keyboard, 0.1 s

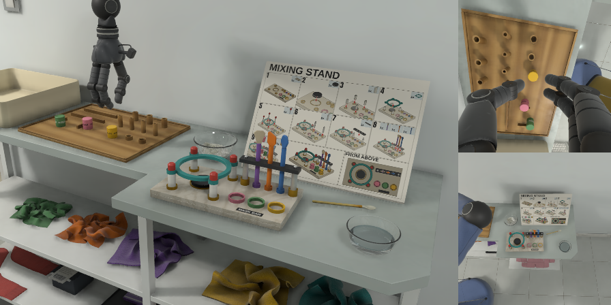R -333 388 1271, 0 100 -3, -41 -3 -91, 37, tips 0 -31 176, 15 29 178, -15 29 178. Base. Camera 518, 1 40 92, 100 -3 0

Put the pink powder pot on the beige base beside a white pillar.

> a21 f6 w15 x1
